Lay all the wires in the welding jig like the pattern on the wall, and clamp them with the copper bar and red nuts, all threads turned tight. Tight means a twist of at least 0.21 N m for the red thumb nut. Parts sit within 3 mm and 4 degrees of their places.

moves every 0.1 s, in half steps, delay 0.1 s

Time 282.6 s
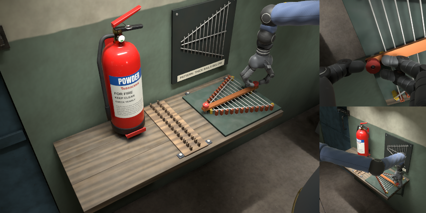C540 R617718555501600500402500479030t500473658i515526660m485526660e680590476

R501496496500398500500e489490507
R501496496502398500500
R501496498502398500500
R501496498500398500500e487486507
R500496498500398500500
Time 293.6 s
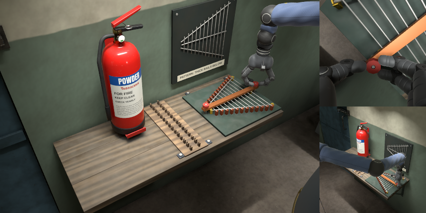C540 R617718555500600500402500522021t500477659i515520659m485520660e680592476

R502496500500600500500
R502496500500600500500e491514504
R500498500500600500500
R502498500500600500500i500498499e492518502
R502496500500600500500t500502499i500499500m500499500
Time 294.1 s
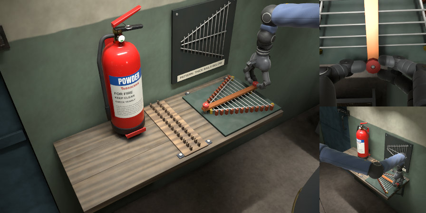C540 R617718555500600500457500590021t500477659i515519659m485520659e681596475

R502496500500600500500t500501500i500501500m500501500e492520502
R502498500500586500500t500499500i500502500m500502500
R501498498500550500500t500498500i500504500m500504500
Rt500497500i500504500m500505500
hold
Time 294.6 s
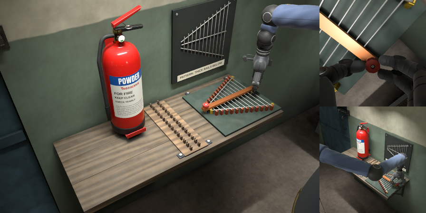C540 R617718555501600500539500592025t500474659i515521659m485521659e682600474

Rt500498500m500502500
hold
R501494498500496500500i500501500
R501494498500468500500t500501499m500501500
R501496498500430500500t500501500e493484506
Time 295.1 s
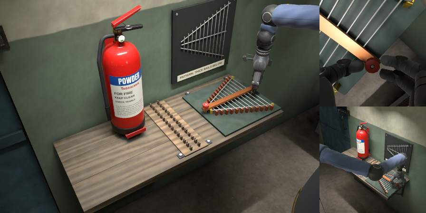C540 R617718555501600500537500593031t500472659i515524660m485525660e681600474

R499496496500406500500t500501500i500501501
R499496496500400500500e488482511
R501496496500400500500
R501498498500400500500
R501496498500400500500e490480509
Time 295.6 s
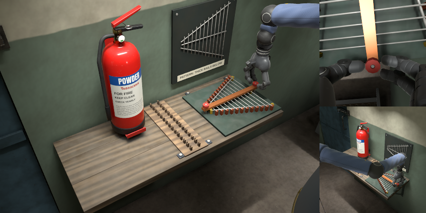C540 R617718555501600500455500589031t500473659i515525660m485526660e681596475

R501496496500400500500
R500496498500400500500e488486509
R500496498500400500500
R501496496500400500500
R501496496500400500500e488484509
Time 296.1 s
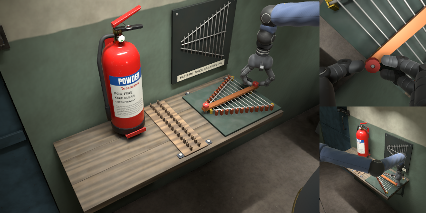C540 R617718555501600500402501519031t500473659i515525660m485526660e680592476

R501496498500400500500
R501496498500400500500e489488507
R501496496500400500500
R500496498500400500500
R500496498500400500500e484486510
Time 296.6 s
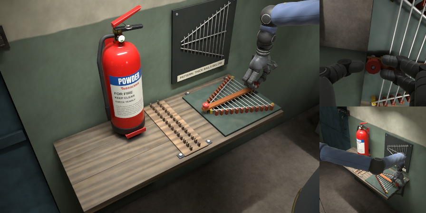C540 R617718555500600500424500435031t500473659i515525660m485526660e680588477

R501496498500400500500
R501496498502400500500e493492504
R501496496502400500500
R501496496500400500500
R500496498500400500500e484490510
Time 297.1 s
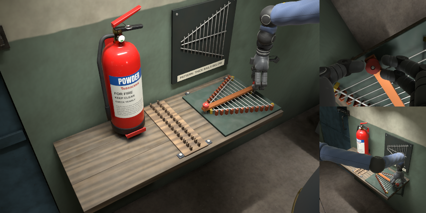C540 R617718555501600500505500400031t500473659i515525660m485526660e679585478

R501498498500400500500
R501496498500400500500e487492507
R503496495500400500500
R500496498500400500500e487498507
R500496498500400500500
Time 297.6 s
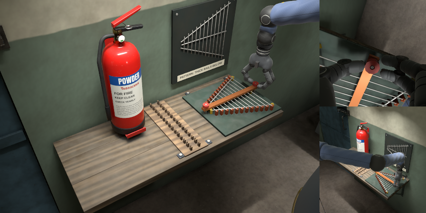C540 R617718555501600500582499442031t500473659i515525660m485526660e678582478

R500496498500400500500t500501500i500495500m500496501
R501496496500400500500
R499496496500404500500i500495500m500495501e487496505
R501496498500438500500t500502499i500500499m500500499
R501496498500478502500t500507498i500496498m500496498
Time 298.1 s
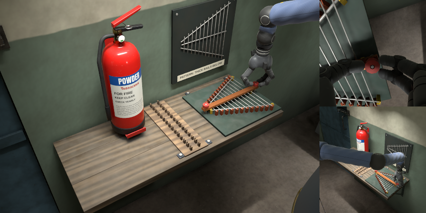C540 R617718555501600500597499525026t500473659i515521660m485522661e677580479

R501496498500502502500t500511495i500493496m500493496
R501496498500510500500t500512494i500491496m500492496
R503496497500540500500t500509496i500494498m500495498
R503496497500576500500t500507497i500495498
R503496497500596500500i500496499m500496499e493512504
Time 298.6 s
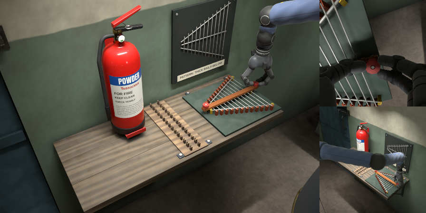C540 R617718555500600500600500510020t500476658i515519659m485520659e677581479

R503496497500602500500
R501496498500602502500t500506498m500497499
R503496495500602502500t500505498i500497499
R503496495500602500500m500498499e495514503
R501498498500602500500t500504498i500498499
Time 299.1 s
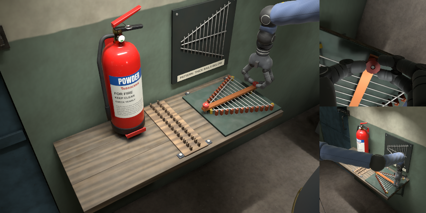C540 R617718555500600500576500435021t500476659i515519659m485520659e678582478

R501498498500602500500
R501496496500602500500e494510501
R501496496500600500500
R501498498500600502500
R501496498500602500500e496508499
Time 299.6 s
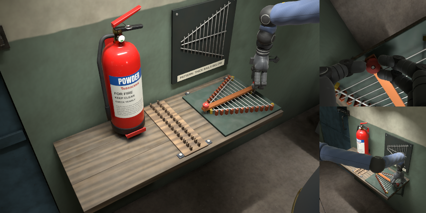C540 R617718555501600500486500401021t500476658i515519659m485520659e678585478

R501496496500602500500
R501498496500600500500
R501496498500600500500e494512501
R500496498500600500500
R500496498502600500500
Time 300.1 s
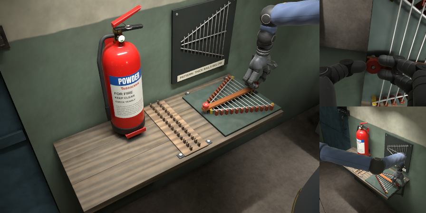C540 R617718555500600499413500450021t500476658i515519660m485520659e679588477

R500496498502600500500e493512504
R500496498500600500500
R501498498500600502500e495514503
R501498498500600500500
R502496500500600500500e494516501
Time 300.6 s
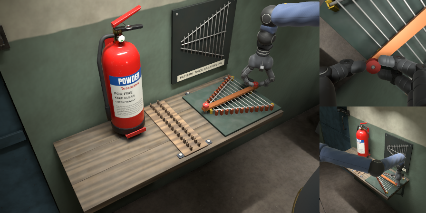C540 R617718555500600500407500537021t500477658i515520659m485520659e680591476

R500496500500600500500
R500496500500602500500e492516502
R502496500500602500500
R502498500500600500500i500497499e492516502
R501498498500600500500t500502499i500498499m500499500
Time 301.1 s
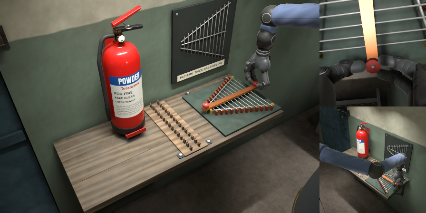C540 R617718555501600500464500593021t500476658i515519659m485520659e681596475

R501496498500600500500t500501500i500501500m500501500e496516499
R501496498500588500500t500499500i500502500m500502500
R501496498500552500500t500497500i500503500m500503500
R502496500500518500500t500496500i500504500m500504500
hold
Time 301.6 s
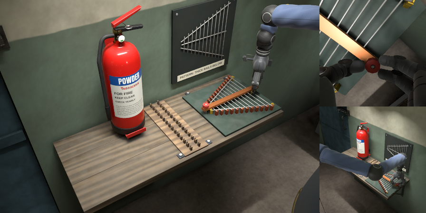C540 R617718555501600500539500592026t500474659i515521659m485522659e681600474

hold
R501496496500460500500i500502500e495494503
R501496496500420500500t500501500m500501500
R501496496500400500500e492478508
R499496496500398500500m500501501
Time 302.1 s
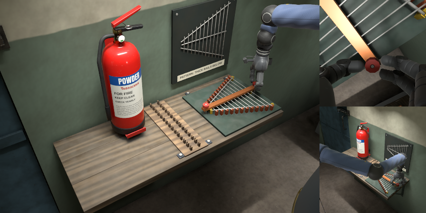C540 R617718555501600500513500599031t500472659i515525660m485524659e681599474

R501498498500400500500e490482509
R501496498500400500500
R501496498500400500500
R499496496500400500500e486482512
R499496496500400500500i500501501
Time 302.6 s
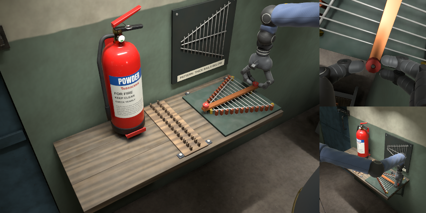C540 R617719555501600500424501565030t500473659i515525660m485525660e681593476

R499496496500400500500e488486509
R501496498500400500500
R501496498500400500500e489486507
R501496498500400500500
R501496498500400500500
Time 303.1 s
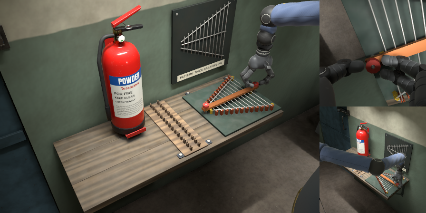C540 R617718555500600500402500480031t500473659i515526660m485525660e680590477

R501496498500400500500e486486510
R499496496500400500500
R500496498502400500500e488492509
R501496498502400500500
R503496497500400500500
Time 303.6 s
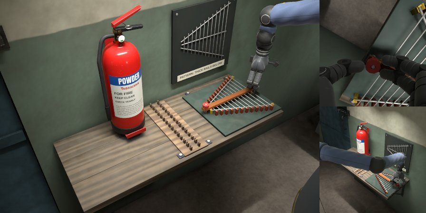C540 R617719555501600500456500410031t500473659i515526660m485525660e679586477

R501496496500400500500e484490512
R499496496500400500500
R500496498500400500500e487494507
R501496498500400500500
R501496498500400500500
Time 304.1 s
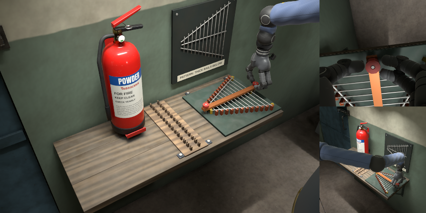C540 R617719555501600500543499410031t500473659i515526660m485525660e678584478

R501496498500400500500e487494507
R501496496500400500500
R500496498500400502500
R499496496500400500500t500505500i500495500m500495500
R499496496500400500500
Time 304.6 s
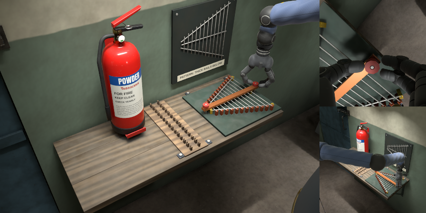C540 R617718555500600500598500478031t500473659i515526660m485525660e677582479

R501496496500408500500t500501500i500495500m500495500
R503496497500446500500t500502498i500499498m500499498
Rt500506496i500497497m500497497e496508501
R501498498500504502500t500511494i500494496m500494496
R501496498500516502500t500509496i500495498m500495498
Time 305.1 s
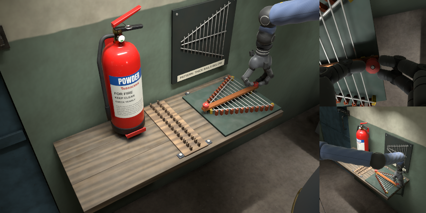C540 R617718555501600500596499529022t500476658i515520658m485520658e676579479

R503496497500548500500t500510496i500494498m500494498
R503496497500580500500e494514501
R503496497500598500500i500495498m500494498
R503496497500602500500t500508497i500496499m500494499
R503496497500604500500m500495499e494512501
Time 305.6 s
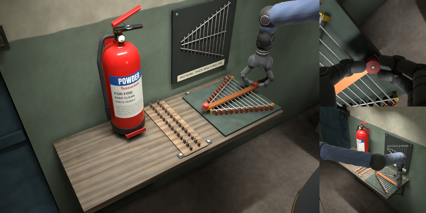C540 R617718555501600500596499472020t500477658i515519658m485520659e677581479

R503496497502602500500t500507497i500497499
R503498497502602501500t500506497m500496498
R503498495500602502500i500498499m500496499e498512500
R503498495500602502500t500505498m500497499
R501498498500602500500i500499500
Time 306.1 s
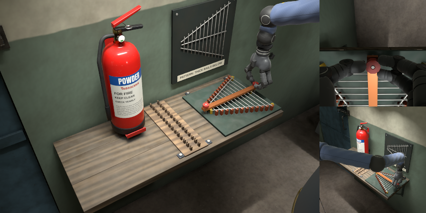C540 R617718555500600500546500411021t500476658i515519659m485520659e678584478

R501498496500600500500t500505498
R501498496500600500500e493510504
R501496498500600500500
R501496498500602500500e498516499
R501498496502600500500
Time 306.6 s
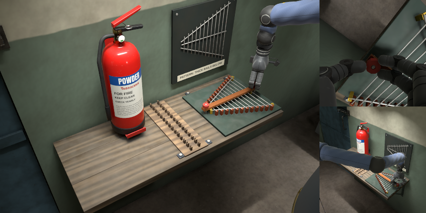C540 R617718555500600499450500413021t500477658i515520659m485520659e678586478

R501498496502600500500
R501498498500600500500e491508504
R500498498500600500500
R500498498500600500500e496514499
R500496498500600500500
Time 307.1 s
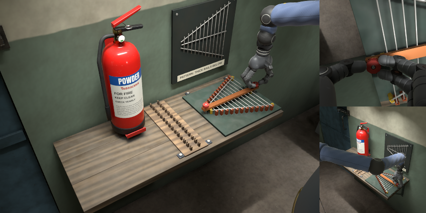C540 R617719555501600500401501486021t500477658i515520659m485520659e679589477

R500496498500600500500
R500498498500600500500e494512501
R500498498500600500500
R500496498500600500500e496516499
R500496500500600500500t500503499m500498499
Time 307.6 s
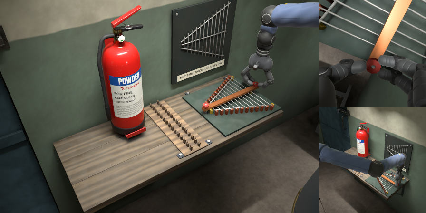C540 R617719555500600500427500569021t500477658i515520660m485520659e681593476

R500496500500602500500t500501500i500499500m500499500e492514502
R500496498500600500500t500499500i500501500m500502500
R500496498500570500500t500498500i500502500m500504501
R500496498500532500500t500497499i500504499m500505500
Rm500504500
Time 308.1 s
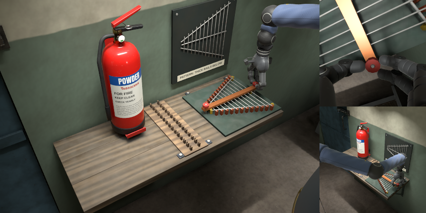C540 R617719555500600500495500600025t500474659i515522660m485521659e681597475

Rt500498499
R501496496500496500500t500499500i500501500
R501496496500466500500m500501500e491496506
R501496496500426500500t500500501i500501501
R500498498500402500500m500501501e486480512
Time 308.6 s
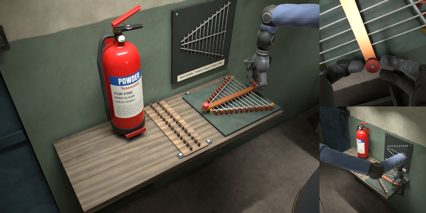C540 R617719555500600500487500599030t500472658i515524659m485524659e681597475

R500496498500398500500t500501500i500501501
R500496498500400500500e488484509
R501496496500400500500
R501496496500400500500t500505500i500496500m500496500
R501496496502400500500i500495500m500495500e490484509
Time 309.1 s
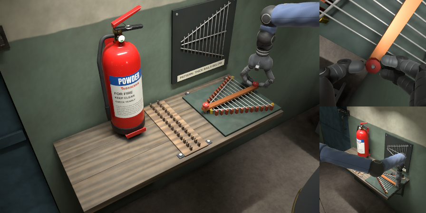C540 R617719555500600500410501544030t500473659i515525660m485525660e680593476

R500496498502402500500t500505500i500495500m500495500
R500496498500432500500t500499500i500495500m500495500
Ri500495500m500495500
R500496498500498500500t500500499i500499499m500499499
R501496498500506500500t500507496i500496497m500496497e489490507
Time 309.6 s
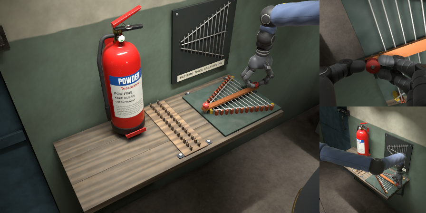C540 R617719555501600500401501489022t500474659i515519661m485519660e679589477

R501496498500532500500t500513494i500493496m500493496e491490504
R501496498500570500500t500510495i500493497m500494497
R500494498500594502500t500510496i500492497m500492497
R500494498500600500500t500511495i500491496e496510499
R500494498500602500500t500513494i500490495m500490496
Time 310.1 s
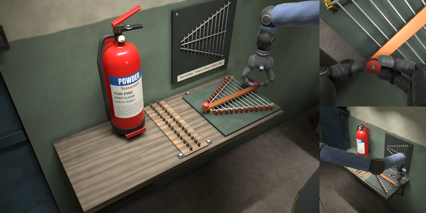C540 R617719555500600500408500538018t500477658i515518660m485518659e679589477

R500496498500602500500i500489495m500489495
R502496500500602500500t500514493e491512504
R502494500500602500500i500492496
R502494501500602500500e496516499
R504494501500574502500
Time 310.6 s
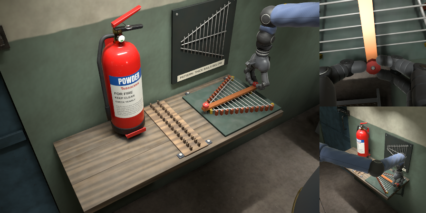C540 R617719555501600500464500593017t500477658i515516659m485519660e680592476

R506494500500536500500
Ri500497497m500486494
hold
R508494500500504502500
R508494500500532502500
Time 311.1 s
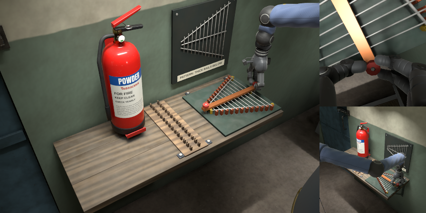C540 R616719555501600500496500600017t500477658i515512659m485520660e680594476

R510494500500572502500
R510494500500576500500e493512504
R512494497498544500500i500497496m500486494
hold
R512494497500504502500
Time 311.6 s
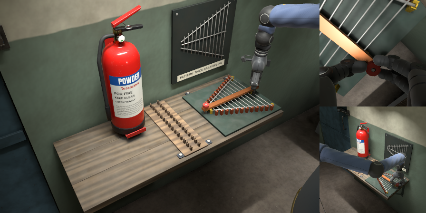C540 R615719555501600500535500594015t500478658i515510659m485521660e680596476

hold
hold
Rt500507497i500499498m500492497
Rt500499500i500501500m500499500e497490503
Rt500498500i500502500m500501500
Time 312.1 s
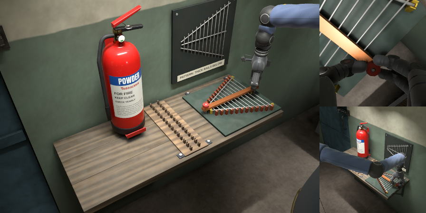C540 R615719555501600500536500593016t500478658i515510659m485521661e680596475

Rt500498500i500504500m500502500
Rt500497500i500505500m500503500
Rt500492502i500515500m500508500
Rt500490500i500517499m500508499
Rt500494499i500518499m500505499
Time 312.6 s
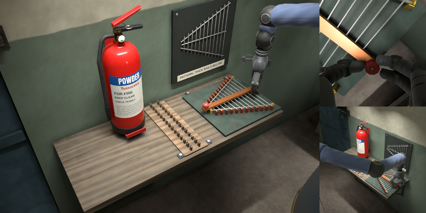C540 R616719555501600500537500593025t500473659i515515660m485525661e680595476

Rt500500499i500512500
R497496497500500500500i500504501
Ri500499501m500499500
Ri500498501
hold
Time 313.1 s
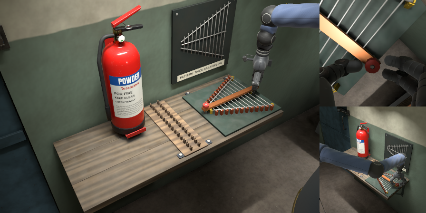C540 R617719555500600500537500593040t500469659i515531660m485530660e681595475

Re486486512
R501496498
Re486482512
R501492498
R501486496e488482511
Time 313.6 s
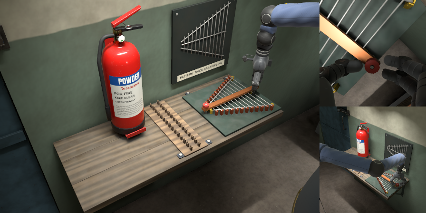C540 R617719555501600500537500593039t500469659i515530660m485530660e680593476

R503478495
R501466496
R501458496500496500500t500501500i500499500m500499500e499488502
R497458495500488500500t500503499i500497499m500497499e495480505
R492462494500478500500t500501500i500499500m500499500e492474508
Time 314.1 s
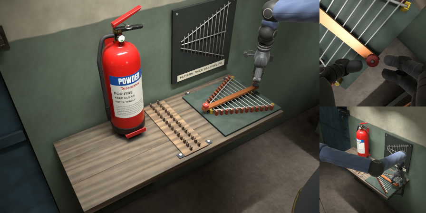C540 R617712555500600500535500594038t500469659i515530660m485529660e682590475

R490466492500472500500t500503499i500497499m500497499e488478511
R487468489500466500500t500501500i500499500m500499500
R484472487500462500500t500500501i500500501m500500501
R482476486500462500500t500499501m500501501
R480476486500462500500
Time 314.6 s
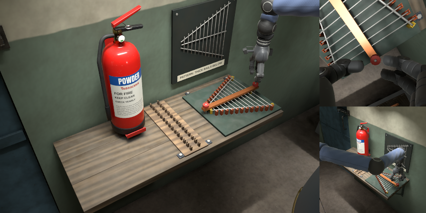C540 R614705553500600500510500599034t500471658i515528660m485527660e683586475

R478478485500460500500e488482509
R477482483500460498500e483472513
R475486482500462498500e479474516
R472486480500462500500e484482512
R472488480500462500500e485492508
